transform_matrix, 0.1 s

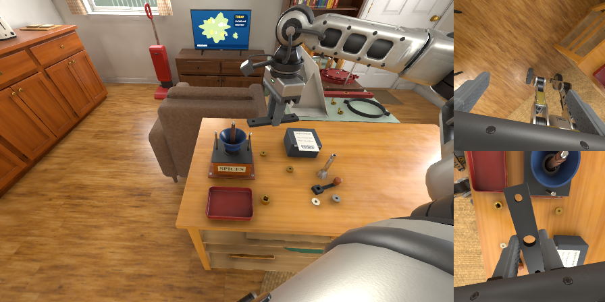R 413 -331 270, 1 0 -100, 97 -25 1, 28. L 417 288 426, 0 0 -100, 0 -100 0, 110. Base. Head -27 46. Camera 112 -36 548, 62 -31 -72, -45 -89 0
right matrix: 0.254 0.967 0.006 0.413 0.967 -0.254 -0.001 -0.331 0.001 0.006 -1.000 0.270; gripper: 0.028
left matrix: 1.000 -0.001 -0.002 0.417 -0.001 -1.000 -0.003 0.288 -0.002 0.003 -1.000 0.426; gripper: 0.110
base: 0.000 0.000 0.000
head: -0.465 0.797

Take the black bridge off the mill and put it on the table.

right matrix: 0.125 0.992 -0.002 0.362 0.992 -0.125 0.003 -0.369 0.003 -0.002 -1.000 0.259; gripper: 0.017
left matrix: 1.000 -0.001 -0.001 0.417 -0.001 -1.000 -0.002 0.288 -0.001 0.002 -1.000 0.426
